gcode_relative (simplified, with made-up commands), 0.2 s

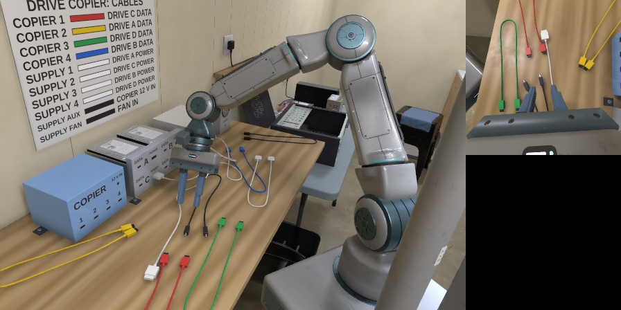R 363 318 73, -34 31 -89, 69 73 -1, 30. Base. Camera -248 565 548, 76 -45 -47, -48 -88 6

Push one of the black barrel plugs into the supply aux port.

G91 G1 X-15.1 Y8.3 Z-10.9 A0.0 B0.0 C4.2 S29.7
